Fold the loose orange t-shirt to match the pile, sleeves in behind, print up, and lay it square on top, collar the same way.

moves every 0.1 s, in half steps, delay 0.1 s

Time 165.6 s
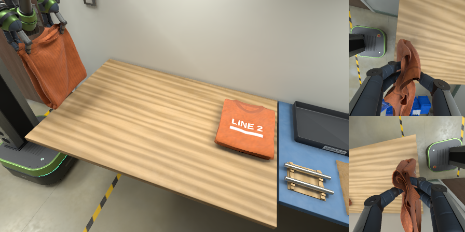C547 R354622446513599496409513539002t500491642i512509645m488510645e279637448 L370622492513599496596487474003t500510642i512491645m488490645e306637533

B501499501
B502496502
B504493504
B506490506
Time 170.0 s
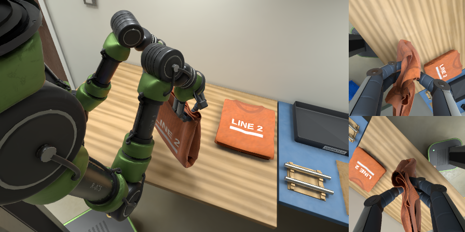C547 R518622364511599507414513451001t500491642i512509645m488509645e468637306 L491622405511599508578487561002t500510642i512491645m488490645e417637379

B531451530
B530453530
B529455528
B527457526
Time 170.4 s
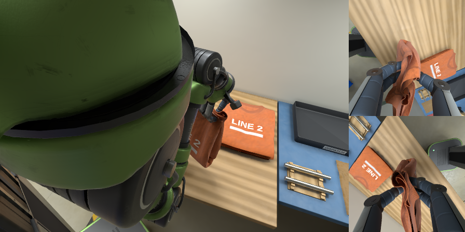C547 R538622365510599508419513443001t500491642i512509645m488509645e493637303 L507622403510599509572487568002t500510642i512491645m488490645e435637371

B525460525
B523462523
B522465521
B520468520
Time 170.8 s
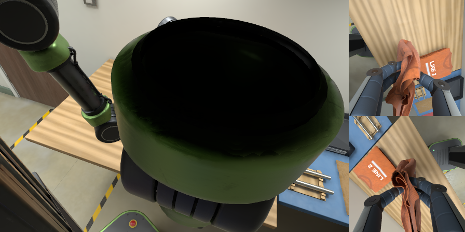C547 R553622367510599509423513437001t500491642i512509645m488509645e514637301 L519622403509599509567487573002t500510642i512491645m488490645e451637365

B519471519
B517473516
B515476514
B512479513
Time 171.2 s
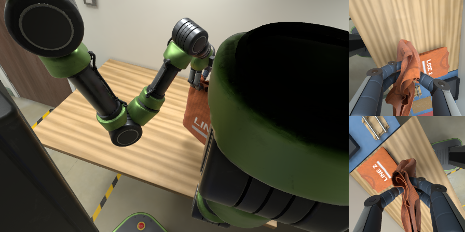C547 R564622369509599510427513433001t500491642i512509645m488509645e529637302 L529622403509599510563487577002t500510642i512491645m488490645e463637362

B510482511
B509485509
B507489507
B505492505
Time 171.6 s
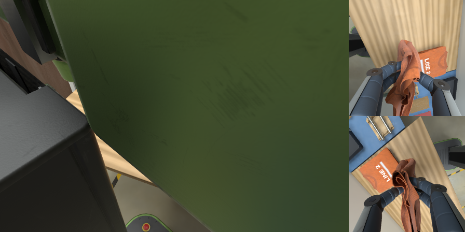C547 R570622371509599510429513431001t500491642i512509645m488509645e538637302 L534622403509599510560487579002t500510642i512491645m488490645e470637360

B503495503
hold
hold
hold
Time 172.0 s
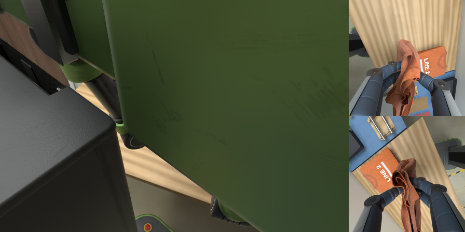C547 R572622371509599510429513430001t500491642i512509645m488509645e541637302 L535622404509599510560487579002t500510642i512491645m488490645e472637359

hold
hold
hold
hold
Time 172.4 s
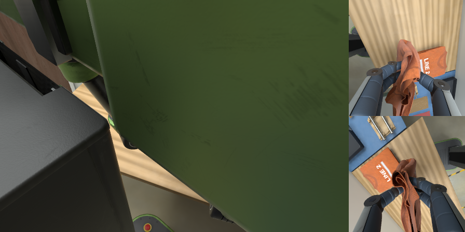C547 R571622371509599510429513430001t500491642i512509645m488509645e541637302 L535622404509599510560487579002t500510642i512491645m488490645e472637359

hold
hold
hold
hold
hold
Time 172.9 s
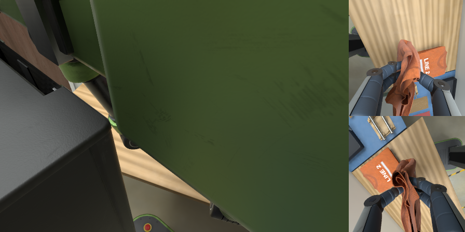C547 R571622371509599510429513430001t500491642i512509645m488509645e541637302 L535622404509599510560487579002t500510642i512491645m488490645e472637359

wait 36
B502497502
B506490507
B513482514
B519473521
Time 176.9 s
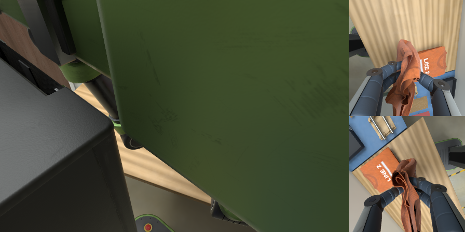C547 R572622372509599510430513430001t500491642i512509645m488509645e543637303 L535622404509599510559486580002t500510642i512491645m488490645e474637359

B525465527
B529458531
B533453535
B536449539
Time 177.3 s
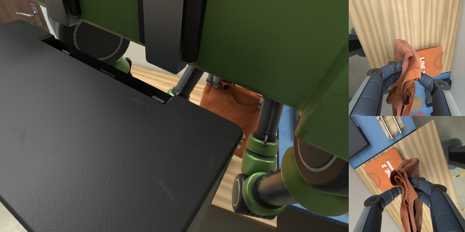C547 R584622378508599511436513425001t500491642i512509645m488509645e560637307 L545622407508599511553487584002t500510642i512491645m488490645e487637358

B538448541
B539447541
B538448540
B536450539
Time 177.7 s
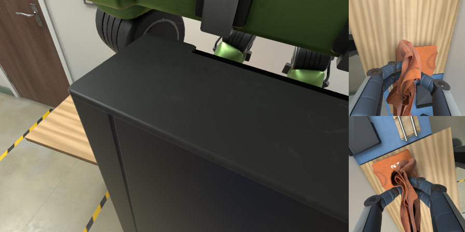C547 R602622389507599512445513417001t500491642i512509645m488509645e587637316 L559622413506599512542487590002t500510642i512491645m488490645e508637357

B533454536
B529460531
B524466526
B518473520
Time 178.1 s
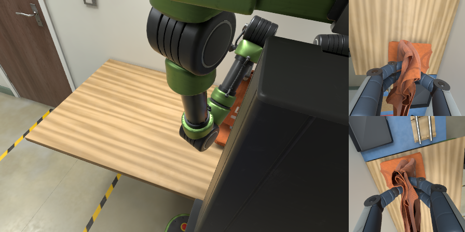C547 R617622402505599512455513412001t500491642i512509645m488509645e609637327 L572622421505599512532487594002t500510642i512491645m488490645e526637359

B512482514
B506491507
hold
hold
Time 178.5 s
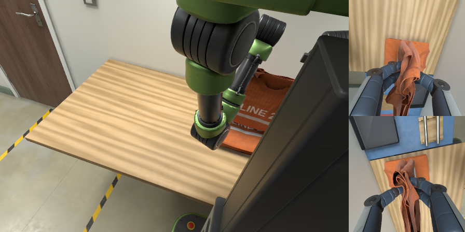C547 R623622407504599512459513410001t500491642i512509645m488509645e618637332 L577622424504599513528487595002t500510642i512491645m488490645e533637360

hold
hold
hold
hold
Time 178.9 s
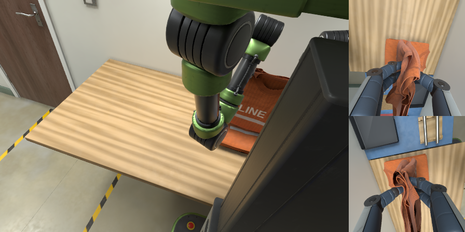C547 R621622407505599512459513410001t500491642i512509645m488509645e618637332 L575622424505599513528487595002t500510642i512491645m488490645e533637360

hold
hold
hold
hold
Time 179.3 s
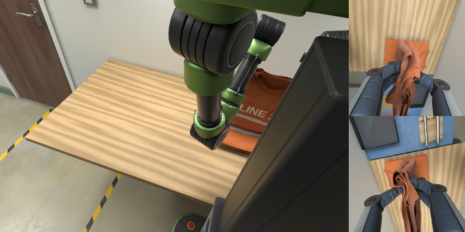C547 R622622407505599512459513410001t500491642i512509645m488509645e618637332 L576622424504599513528487595002t500510642i512491645m488490645e534637360

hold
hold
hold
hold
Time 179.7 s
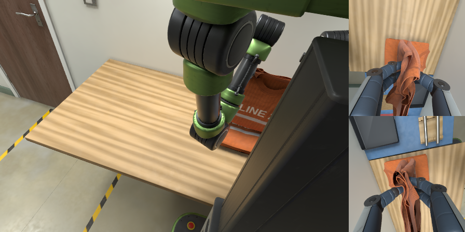C547 R622622407505599512459513410001t500491642i512509645m488509645e618637332 L576622424504599513528487595002t500510642i512491645m488490645e534637360

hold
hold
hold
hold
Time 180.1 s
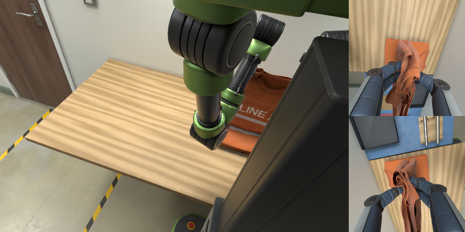C547 R622622407505599512459513410001t500491642i512509645m488509645e618637332 L576622424504599513528487595002t500510642i512491645m488490645e534637360

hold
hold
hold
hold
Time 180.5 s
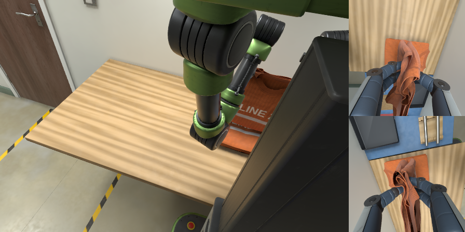C547 R622622407505599512459513410001t500491642i512509645m488509645e618637332 L576622424504599513528487595002t500510642i512491645m488490645e533637360

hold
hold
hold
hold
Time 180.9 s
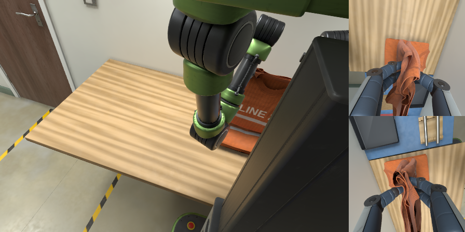C547 R622622407505599512459513410001t500491642i512509645m488509645e618637332 L576622424504599513528487595002t500510642i512491645m488490645e533637360

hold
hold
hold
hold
B494500500
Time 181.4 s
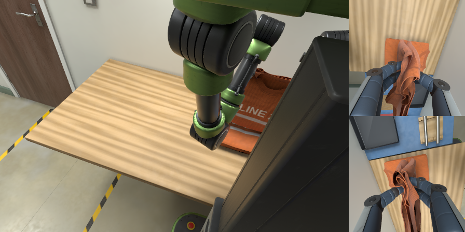C547 R622622407505599512459513410001t500491642i512509645m488509645e618637332 L576622424504599513528487595002t500510642i512491645m488490645e533637360

B481501500
B465501500
B453501499
B446502499
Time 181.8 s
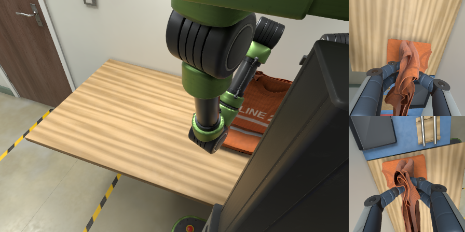C547 R620623402504599512459512410001t500491642i512509645m488509645e615637324 L574623419504599512528487595002t500510642i512491645m488490645e531637353

B445502500
B449502500
B458501500
B472501500
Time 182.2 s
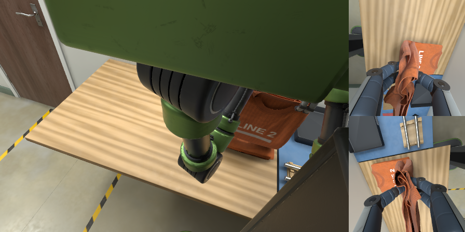C547 R611621376505599513459514410001t500491642i512509645m488509645e607637302 L565621393505599513528486595002t500510642i512491645m488490645e523637331

B488500500
hold
hold
hold
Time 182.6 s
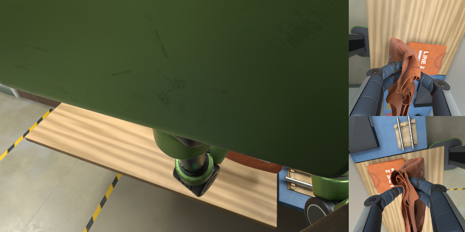C547 R608621369505599513459514410001t500491642i512509645m488509645e605637295 L563621387505599513528486595002t500510642i512491645m488490645e520637324

hold
hold
hold
hold
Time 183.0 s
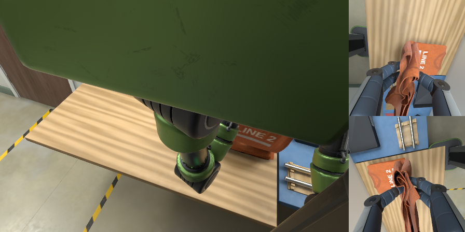C547 R609622371505599512459513410001t500491642i512509645m488509645e605637295 L563622388504599513528487595002t500510642i512491645m488490645e521637324

hold
hold
hold
hold
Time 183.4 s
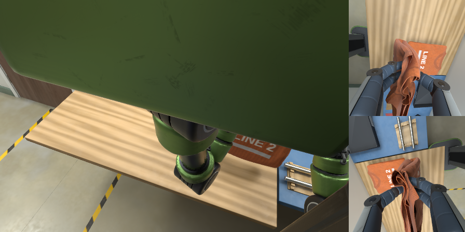C547 R609622370505599512459513410001t500491642i512509645m488509645e605637295 L563622388504599513528487595002t500510642i512491645m488490645e521637324

hold
hold
R499502497 L499502497
R500514500e499514502 L500514500e501514503
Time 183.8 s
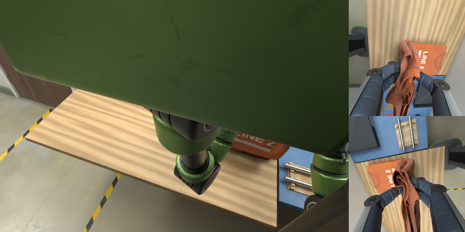C547 R609622370505599512459513410001t500491642i512509645m488509645e605637295 L563622387504599513528487595002t500510642i512491645m488490645e520637324

R500530500e501532503 L500530500e501532503
R501544498e500546504 L499544497e503546503
R499546497e500550504 L499546497e503550503
R499536497e500538504 L499536497e501538503
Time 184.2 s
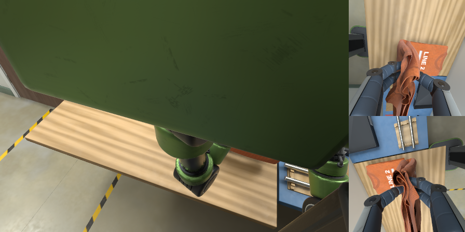C547 R609626370505599512459513410001t500491642i512509645m488509645e605641295 L563626388504599513528487595002t500510642i512491645m488490645e520641324

hold
hold
hold
hold
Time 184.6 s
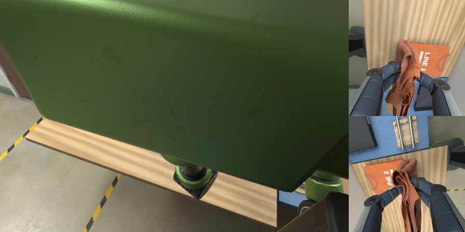C547 R609630370505599512459513410001t500491642i512509645m488509645e605646295 L563630388504599513528487595002t500510642i512491645m488490645e521645324

hold
hold
hold
hold
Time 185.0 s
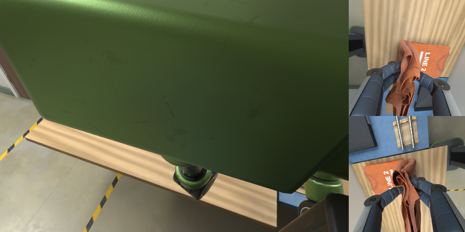C547 R609631370505599512459513410001t500491642i512509645m488509645e605646295 L563631387504599513528487595002t500510642i512491645m488490645e520646324

hold
hold
hold
hold
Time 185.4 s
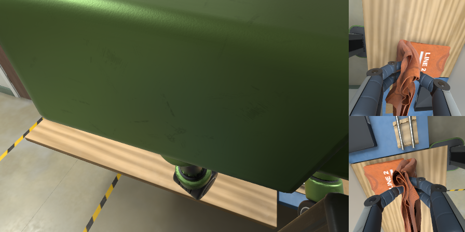C547 R609631370505599512459513410001t500491642i512509645m488509645e605646295 L563631387504599513528487595002t500510642i512491645m488490645e520646324

hold
hold
R501498498500496500500 L500498500500496500500
R500498500500494500500 L500498500501494498500
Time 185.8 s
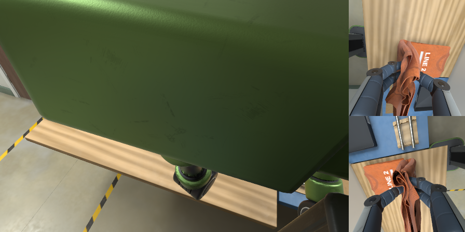C547 R609631370505599512459513410001t500491642i512509645m488509645e605646295 L563631388504599513528487595002t500510642i512491645m488490645e520646324

R502498505 L502498505
R503498508 L503498508500498500500
R506500513 L504498512497498501500
R508500518497500501500 L506500517
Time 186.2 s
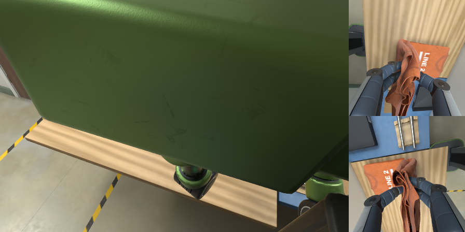C547 R609631371504599512461513409001t500491642i512509645m488509645e605646296 L563631388505599513525486596002t500510642i512491645m488490645e521645324

R510502523 L508502523497500501500
R510502528495500502500 L509502527496500500500
R511502532 L509504532495500502500
R511504537495500502500 L510504534495500502500
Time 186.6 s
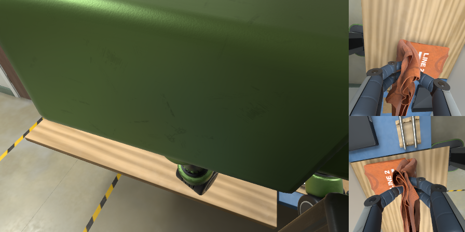C547 R611631375504599511461511409001t500491642i512509645m488509645e606645299 L565631392504599511525488596002t500510642i512491645m488490645e523644327

R513506537495500502500 L511506537495500502500
R515506538495500502500 L513508537495500502500
R513508537495498502500 L513508537495500502500
R514508540493498501500 L513510537495500502500
